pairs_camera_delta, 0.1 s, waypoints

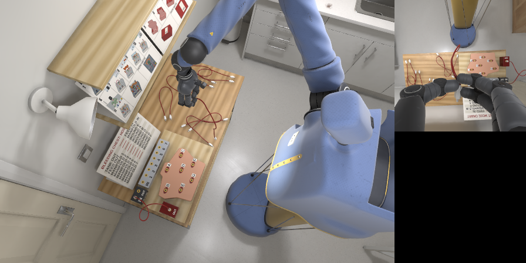R -21 -147 1166, 14 43 89, -46 82 -33, 0, tips 0 -14 159, 15 3 160, -15 11 161. Base. Camera 2438, 0 -38 -93

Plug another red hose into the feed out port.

position x=+0 y=+0 z=+0 thumb thumb_x=+0 thumb_y=+12 thumb_z=-8 index index_x=+0 index_y=-9 index_z=-5 middle middle_x=+0 middle_y=-11 middle_z=-6 | base forward=+0 left=+0 turn_left=+0.0
